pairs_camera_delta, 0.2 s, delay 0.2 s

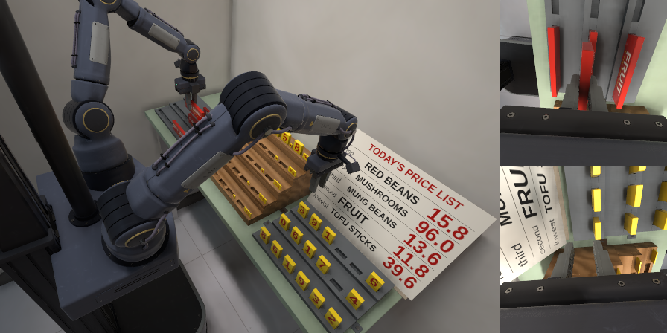R 203 57 860, -8 74 67, -82 34 -46, 27. L -239 -249 1174, -8 74 67, 82 -33 46, 11. Base. Camera 737, 8 -74 -67

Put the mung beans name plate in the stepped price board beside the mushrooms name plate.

R: position x=+2 y=+71 z=-4 grip=+1 | L: position x=+80 y=+50 z=-48 rotation rx=-0.1 ry=+0.1 rz=-0.1 grip=-11 | base forward=+0 left=+0 turn_left=+0.0
